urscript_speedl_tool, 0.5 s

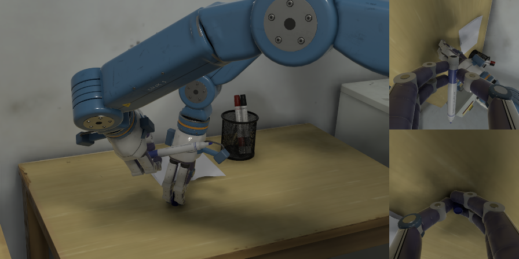R -13 561 1080, -16 99 3, -36 -3 -93, 0, tips 0 -9 145, 12 3 145, -12 11 147. L -63 421 971, 27 64 72, -12 -72 69, 8, tips 0 11 145, 12 -14 146, -12 -14 146. Camera 1330, 1 36 93, 100 -4 0

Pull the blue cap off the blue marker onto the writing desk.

speedl(in_tool([0.000, 0.000, 0.000, 0.00, 0.00, 0.00]), a=5) # right
rq_move(255) # right
set_thumb([0.000, 0.000, 0.000]) # right
set_index([0.000, -0.012, -0.005]) # right
set_middle([0.000, 0.010, 0.005]) # right
speedl(in_tool([0.028, 0.038, -0.012, -0.07, 0.07, 0.54]), a=5) # left
rq_move(255) # left
set_thumb([0.000, 0.002, 0.003]) # left
set_index([0.000, 0.000, 0.000]) # left
set_middle([0.000, 0.000, 0.000]) # left
